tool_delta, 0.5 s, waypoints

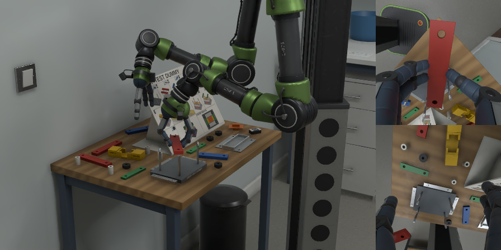R -159 634 1946, 0 100 0, 22 0 98, 126, tips 0 -75 146, 12 74 147, -12 74 147. L -39 679 1739, 1 100 0, -99 1 -11, 24, tips 0 20 143, 12 -21 146, -12 -21 146. Base. Camera 848, 0 34 94, 100 0 0

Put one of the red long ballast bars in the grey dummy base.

R500500500t500500500 L430450526501499568485t500474488i500521492m500523491 B500500500
